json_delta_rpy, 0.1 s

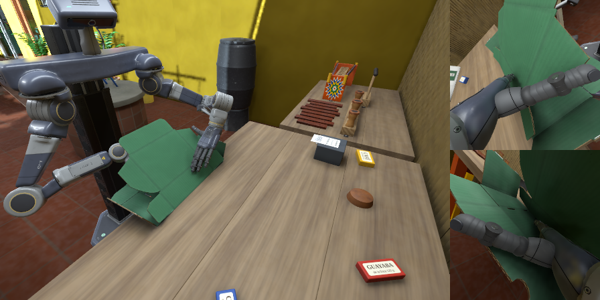R 371 -11 729, 30 17 -94, 82 46 34, 96, tips 122 1 31, 26 147 92, 4 157 97, -18 149 92, -41 124 82. L 462 128 822, 2 15 -99, 5 99 15, 96, tips 122 -1 31, 14 -144 96, 2 -154 101, -18 -145 98, -38 -123 85. Base. Camera 923 -471 1334, -45 71 -53, 84 54 1

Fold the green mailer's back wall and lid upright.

{"right": {"index": {"index_x": 0.7, "index_y": -4.5, "index_z": 4.3}, "middle": {"middle_x": 1.1, "middle_y": -0.3, "middle_z": 0.1}, "ring": {"ring_x": -0.8, "ring_y": -1.3, "ring_z": 1.1}}, "left": {"index": {"index_x": 0.6, "index_y": -2.1, "index_z": -3.0}, "middle": {"middle_x": 3.1, "middle_y": 1.0, "middle_z": -0.1}}}
